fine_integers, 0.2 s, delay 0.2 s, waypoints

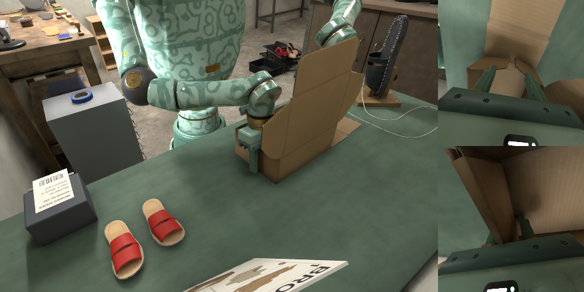R 499 -83 21, 13 -7 -99, -6 99 -8, 32. L 473 159 97, -3 -1 -100, 100 9 -3, 61. Base. Camera 872 -437 502, -66 41 -63, 55 83 -5
49940,-8258,2125,-1049,30095,-1159,3247,47268,15933,9694,-21049,-23046,411,6127,0,0,0

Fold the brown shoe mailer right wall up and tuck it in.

50078,-8388,2259,-1007,30041,-412,3247,47200,15939,8876,-21083,-22991,236,6211,-40,-13,-9
